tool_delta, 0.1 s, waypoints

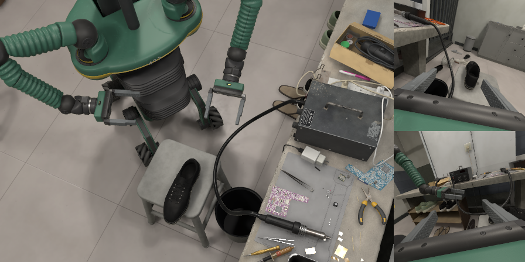R -367 1292 771, 99 10 -7, -7 3 -100, 110. L -44 1356 744, -26 32 -91, -96 -3 27, 110. Base. Camera 1949, -9 89 45, 99 10 0

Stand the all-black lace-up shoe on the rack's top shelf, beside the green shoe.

R500500500500500500500 L498533564495483505500 B500500500
